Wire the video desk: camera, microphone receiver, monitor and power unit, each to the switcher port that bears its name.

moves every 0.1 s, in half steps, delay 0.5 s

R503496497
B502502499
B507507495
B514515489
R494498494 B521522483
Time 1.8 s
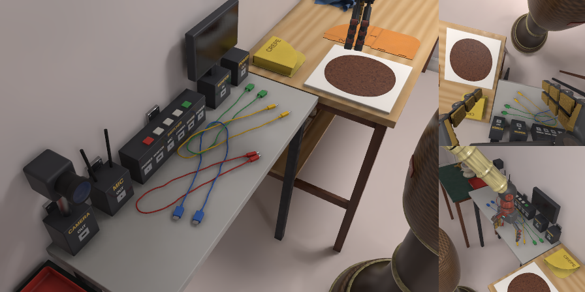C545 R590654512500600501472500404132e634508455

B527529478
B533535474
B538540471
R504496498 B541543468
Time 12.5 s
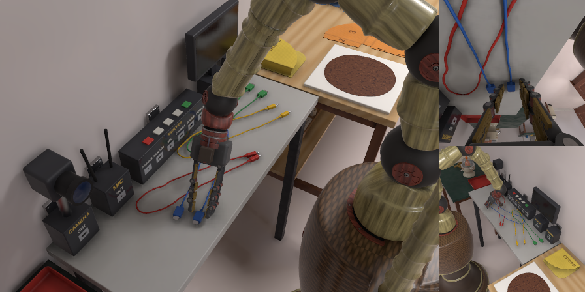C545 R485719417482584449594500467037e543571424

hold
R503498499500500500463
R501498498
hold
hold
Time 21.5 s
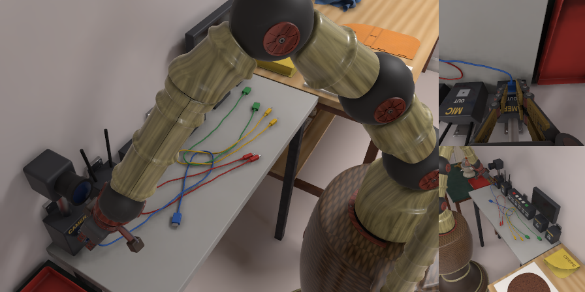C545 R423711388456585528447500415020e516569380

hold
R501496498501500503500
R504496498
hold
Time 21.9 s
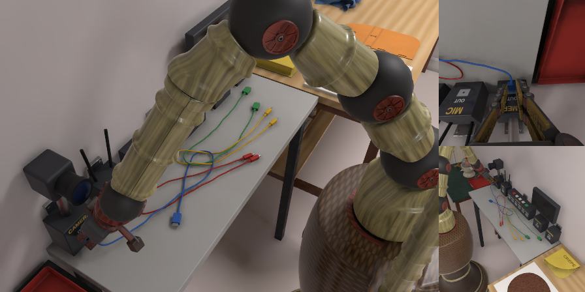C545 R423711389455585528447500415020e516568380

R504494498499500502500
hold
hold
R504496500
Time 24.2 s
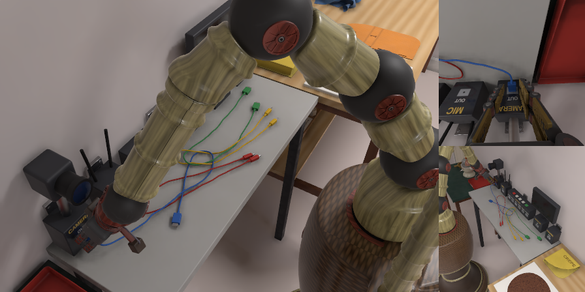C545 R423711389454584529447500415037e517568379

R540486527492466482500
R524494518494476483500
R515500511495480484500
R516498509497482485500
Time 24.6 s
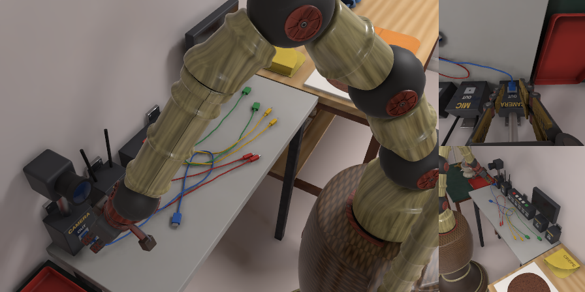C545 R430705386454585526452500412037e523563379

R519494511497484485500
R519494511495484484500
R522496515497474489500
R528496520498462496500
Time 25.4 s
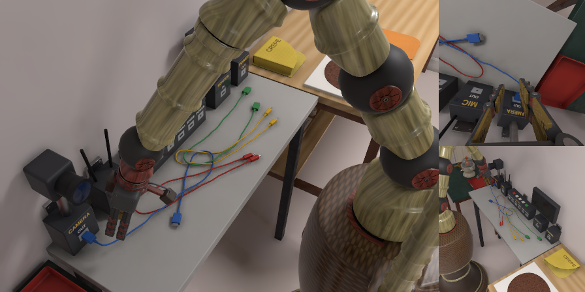C545 R440703392469595505484500401037e528556390

R532500525500452500500
R538500531503440490500
R545502535508432486500
R547502536511430485500
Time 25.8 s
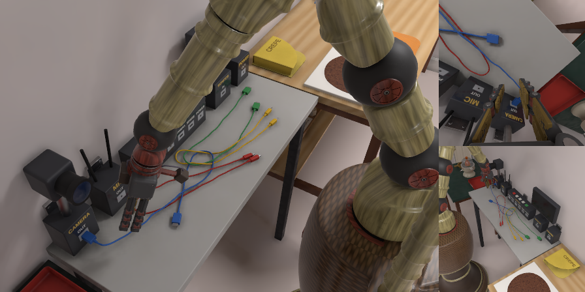C545 R446702397468595496514500401037e531554396

R548504537512430486500
R548504537515432486500
R552510541516436488500
R553514544514442492500
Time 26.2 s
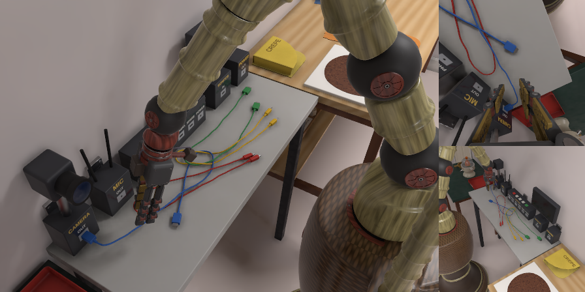C545 R453703403474596486549500413037e533553402

R551520540510458494500
R543520534508474498500
R528514523505486498500
R513504510
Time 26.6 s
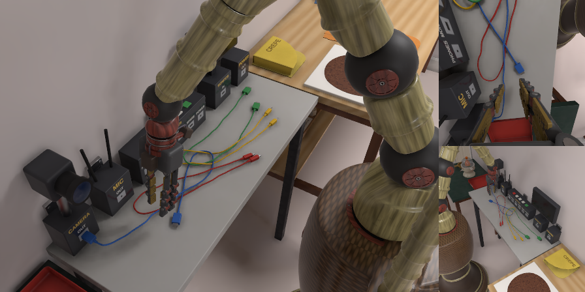C545 R463705411492599487586500450037e533554406

hold
hold
hold
hold
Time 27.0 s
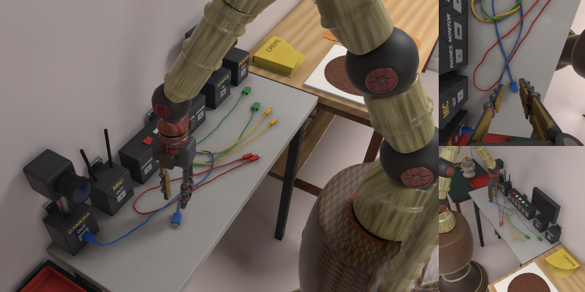C545 R471709418497600491595500469037e532555408

R498508483500482500500
R494522467500468500500
R494538469500472500500
R498544487500486500500
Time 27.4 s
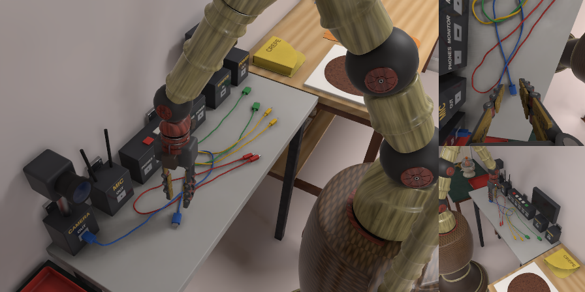C545 R471709418497600492595500470037e532555409

R504540498
R503526502
R504510500499500502500
hold
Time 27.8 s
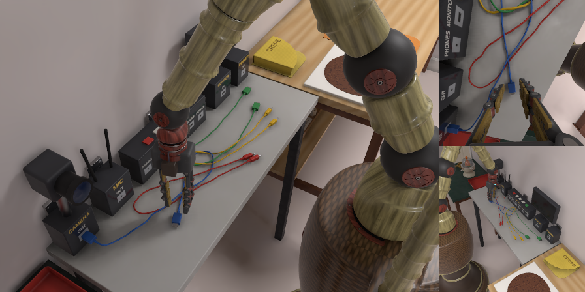C545 R470713414499600492599500484037e530556407

hold
R502496501
hold
hold
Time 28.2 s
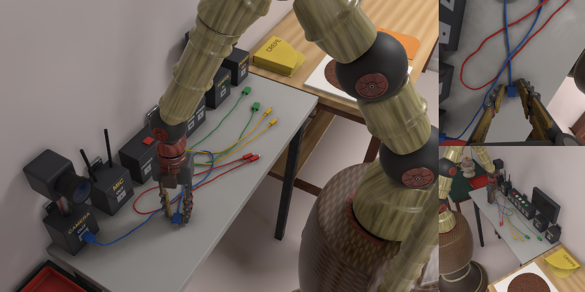C545 R470720413499600492599500487037e524561408

hold
R502496501500500500463
hold
hold
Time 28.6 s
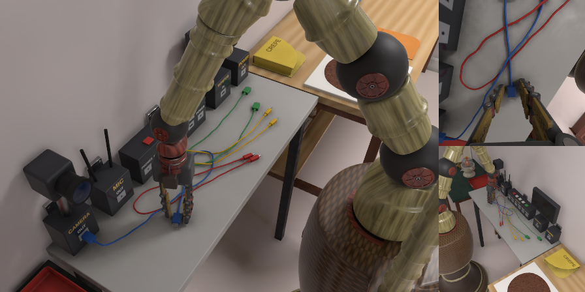C545 R470720413499600491599500487037e523561408

hold
hold
hold
hold
hold
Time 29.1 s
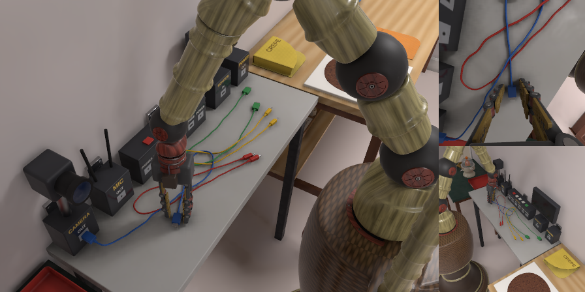C545 R470720413499600491599500487035e523561408

hold
hold
hold
hold
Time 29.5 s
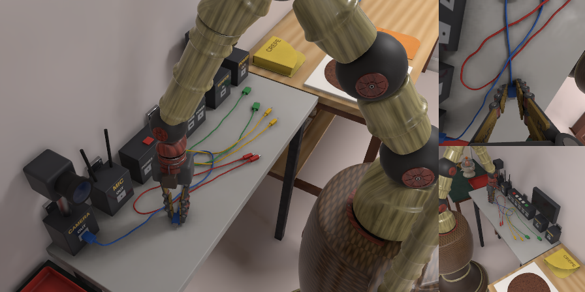C545 R470720413499600491599500487020e523561408

R502470501500502500500
R503444506500508500500
R509432526499528502500
R517446544500548500500
R517464556500562500500
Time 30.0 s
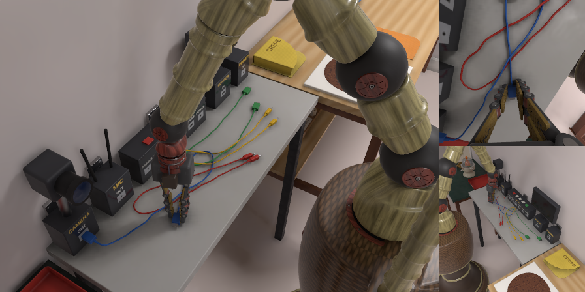C545 R470720413499600491599500487020e523561408

R517478560501566498500
R517486560501566498500
R518488558501566498500
R520490557500566500500
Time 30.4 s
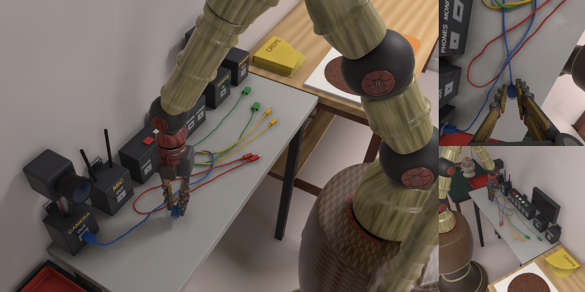C545 R470712415498600491598501479020e530556408

R520492557502566501500
R519494559502566501500
R518498558501566498500
R520500557501564498500
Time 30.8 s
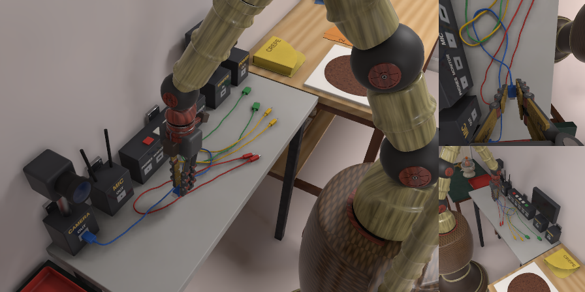C545 R474707428494600493576500434020e537553413

R520500557501566498500
R519500559502566501500
R520502562502566501500
R522508567501564498500
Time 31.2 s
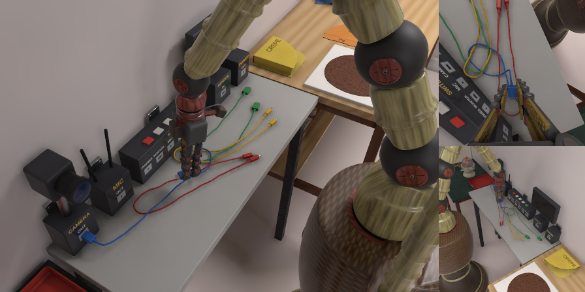C545 R477706440491600496538500407020e540552418

R520512571501562498500
R510518572501554498500
R498518568502540501500
R485514551502524501500
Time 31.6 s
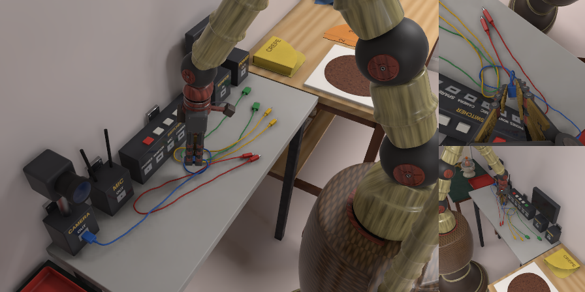C545 R480706451491600500498499400020e541553421

R480508532
R483500513
hold
hold
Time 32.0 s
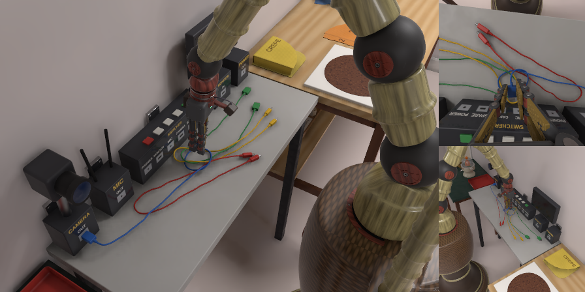C545 R483710467492600503453499412020e539557430

R503496499500500500500
R502498501
hold
hold
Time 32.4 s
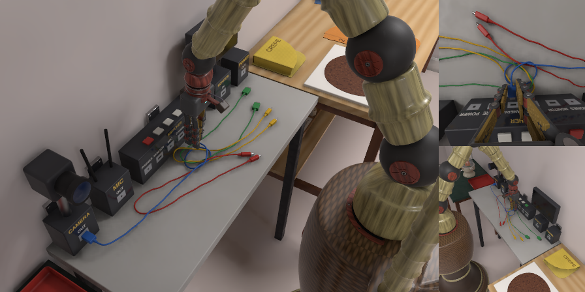C545 R479712473492600504447500415020e537559433

hold
hold
hold
hold
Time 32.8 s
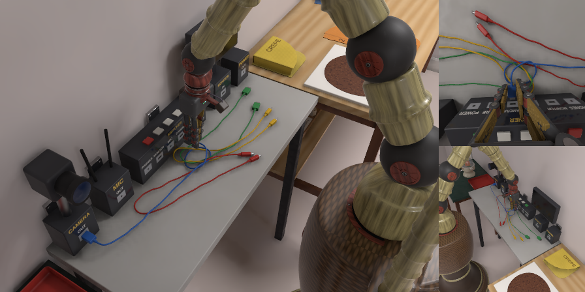C545 R479712473492600505447500415020e537559433

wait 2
R502496501
R498496503
R494496506
R492498507
R492498507
R492496507
R492496507
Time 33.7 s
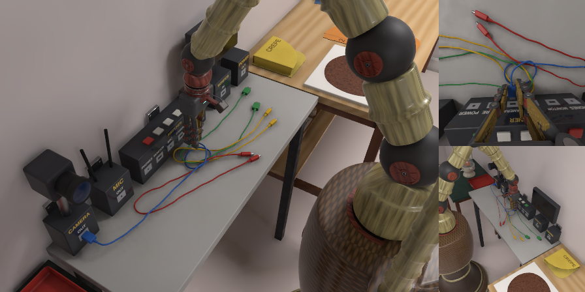C545 R479712473492600504447500415020e537560433

R492496507
R492498507
R488498509
R485498510
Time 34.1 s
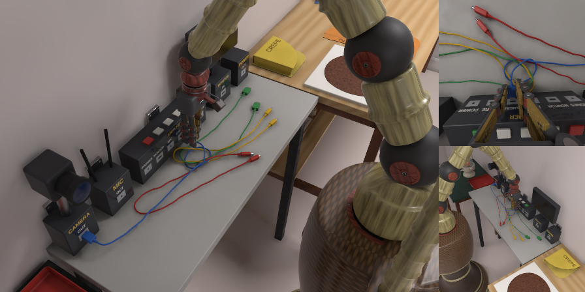C545 R477712474492600504447500415020e536561433

R483498513
R480498514
R478500518
R476500518
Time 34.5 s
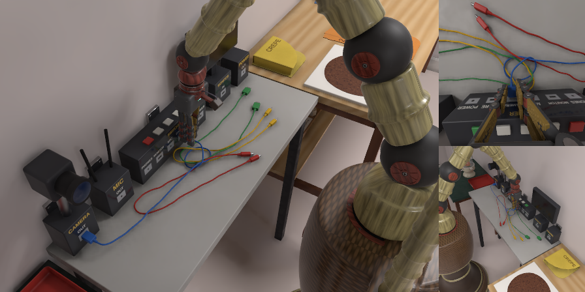C545 R476712475493600504447500415020e535562434

R477498517
R502498501501500503500
R502498501502500504500
hold
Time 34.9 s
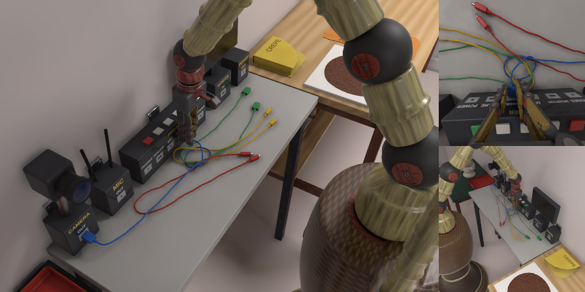C545 R475712475494600503447500415020e533563435

hold
hold
hold
R503496499502502504500
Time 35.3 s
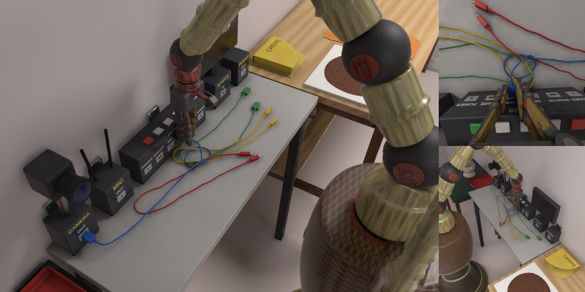C545 R474712476494600503448499415020e534563435

R505496498
R505496498502502504500
hold
hold
R505494498500500500510
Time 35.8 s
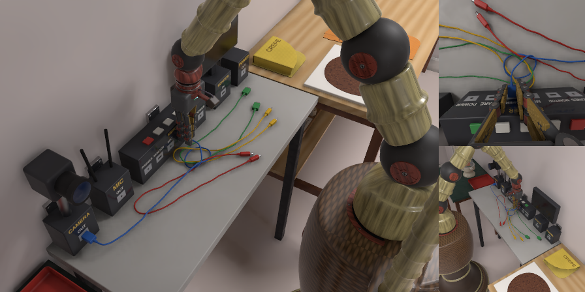C545 R474712476494600503448500415020e534562435

R505494498500500500508
hold
hold
hold
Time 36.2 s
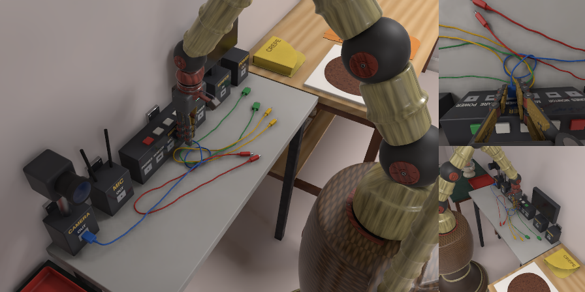C545 R474712476492600505447500415020e535562434

hold
R504496500
R518474496500504500500
R538450494500510500500
R565446507500532500500
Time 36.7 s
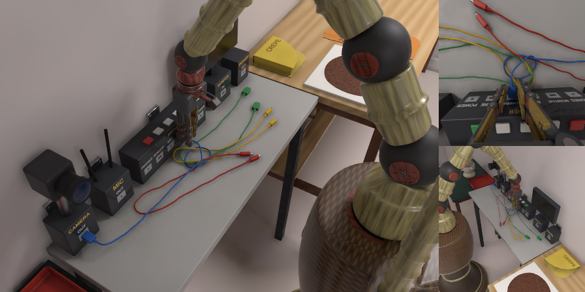C545 R475712475492600505447500415028e535561434

R589464525500554500500
R593484539500568500500
R586492542498572499500
R577496539499572497500
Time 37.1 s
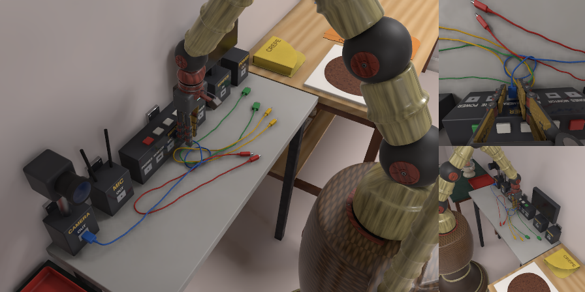C545 R476711475493600505446500416028e536560433

R574498535499570497500
R572500532501570498500
R571500529501572498500
R569502528501572498500
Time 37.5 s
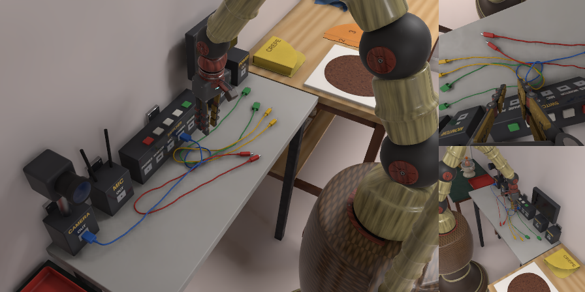C545 R491703479493600507422499437028e547553431

R566502530501570498500
R567504531501570498500
R569506532501568498500
R575514531501562498500
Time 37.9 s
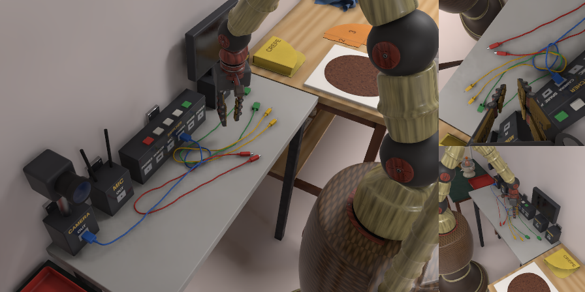C545 R506703487498600508402499482028e554552434

R575520531501550498500
R563522527501534498500
R545516521501520498500
R525510509
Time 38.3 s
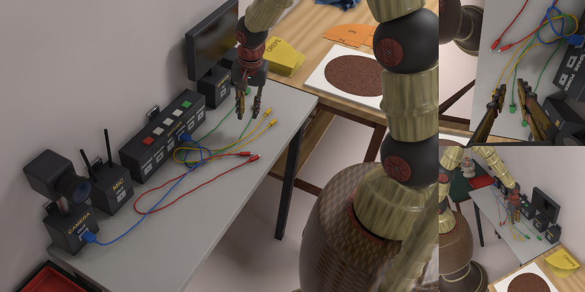C545 R522704494503600508407499538028e559552439

R509502500
hold
hold
hold
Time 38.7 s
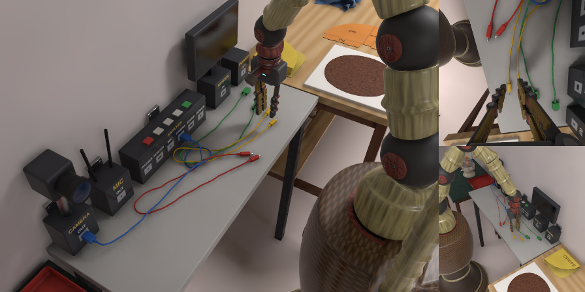C545 R536708500505600506424500565028e563554445

hold
hold
hold
R500496496
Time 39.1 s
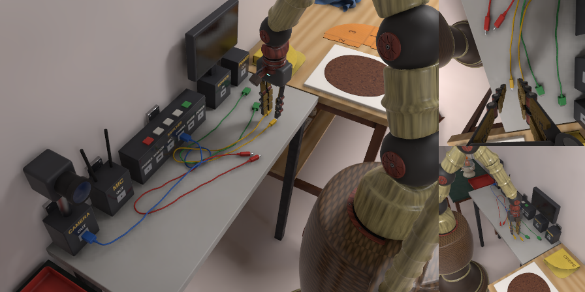C545 R538710501506600506425500566028e563554445

hold
R500496496
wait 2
R499516497
R499534497
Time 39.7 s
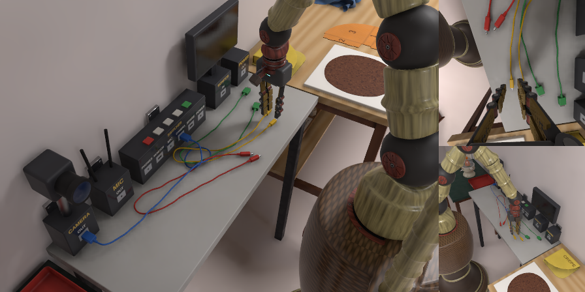C545 R538710501506600506425500566028e563554445

R500544496
R500538500
R502528497
R502518497
hold
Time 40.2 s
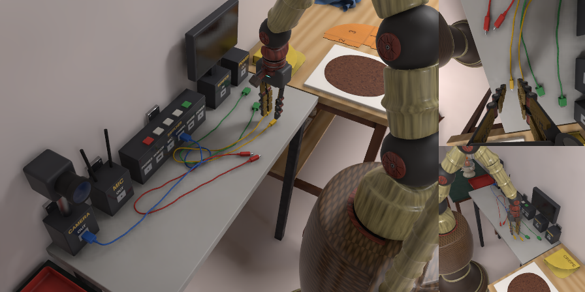C545 R537713501506600506425501566028e562556448

R499500497
hold
hold
hold
